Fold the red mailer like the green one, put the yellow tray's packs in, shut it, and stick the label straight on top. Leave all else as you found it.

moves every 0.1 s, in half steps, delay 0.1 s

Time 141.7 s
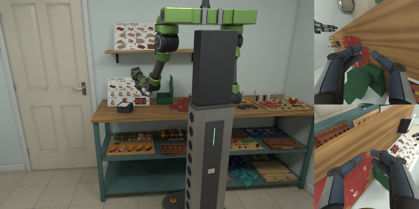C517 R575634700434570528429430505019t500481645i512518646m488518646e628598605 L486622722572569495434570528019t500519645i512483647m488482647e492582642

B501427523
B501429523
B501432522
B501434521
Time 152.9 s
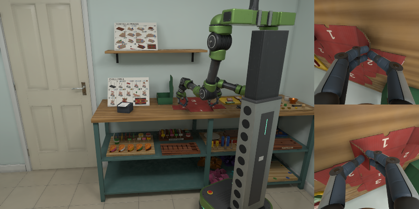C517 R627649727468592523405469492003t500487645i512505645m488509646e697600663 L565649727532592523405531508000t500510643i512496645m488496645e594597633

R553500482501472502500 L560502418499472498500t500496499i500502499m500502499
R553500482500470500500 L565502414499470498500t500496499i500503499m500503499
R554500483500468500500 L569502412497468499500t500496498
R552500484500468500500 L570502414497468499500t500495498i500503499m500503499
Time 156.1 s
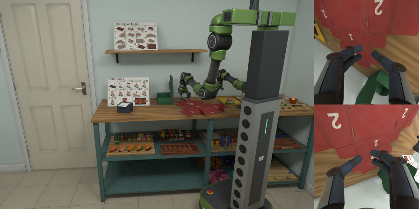C517 R633635766443582499429451450020t500481645i512517646m488518646e691597680 L567635735537582543416549477020t500519646i512482646m488482646e594597634

R461494637498496518500 L423492620512504485500
R461494637498496518500 L423492620511504488500
R463492630497496516500 L428492614511504488500
R475492593498498511500 L448492582
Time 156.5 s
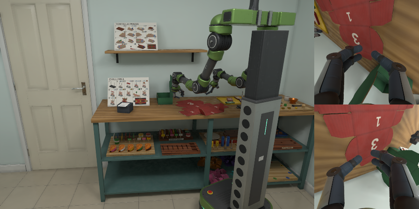C517 R626635788436577496435443450020t500481645i512517646m488518646e685590699 L555635755544577547420557482020t500519646i512482646m488482646e583589651

R487494553 L469494545
R496496518501500504500
hold
hold
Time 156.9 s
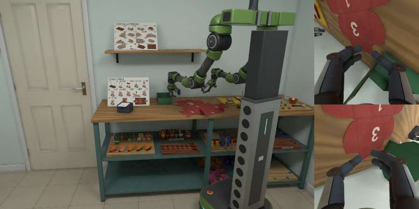C517 R623634798433574495438440450020t500481645i512517646m488518646e682584710 L550634763547574548421560484020t500519646i512482646m488482646e577582661

R501498497
hold
hold
R500500500 L500500500
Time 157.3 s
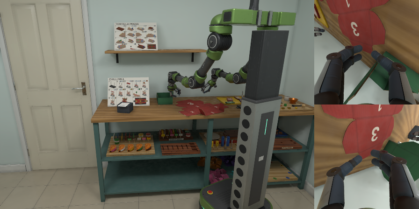C517 R623634797433574495438440450020t500481645i512517646m488518646e682584710 L550634763547574548421560484020t500519646i512482646m488482646e577582661

R499498498 L502500499
R499498498
hold
hold
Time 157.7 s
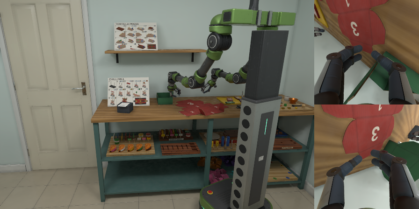C517 R623634798433574495438440449020t500481645i512517646m488518646e682584710 L550634763547574548421560484020t500519646i512482646m488482646e577582661

hold
R501520504500498500500 L502520499502498499500
R503542509 L504542501
R505562515500496500500 L506562500500496500500
R504568518500494500500 L509568501500494500500
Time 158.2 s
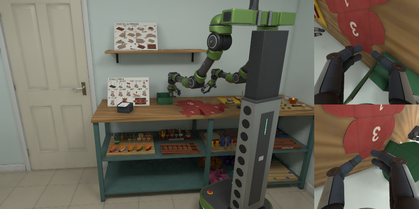C517 R623637798433574495438440449020t500481645i512517646m488518646e681583711 L550637763546574549421560484020t500519646i512482646m488482646e577582661

R503570520 L509570501500494500500
R505572520500494500500 L508572499500492500500
R505570520502494499500 L506572500
R506568517502494499500 L506568500500494500500
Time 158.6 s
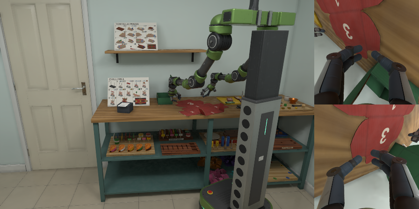C517 R623648802433574492440440448020t500481645i512517646m488518646e680579717 L551648764545574550422560482020t500519646i512482646m488482646e577581662

R503554509 L506554500
R499538503 L509538501
R494520494 L511520502
R488508489 L517508505
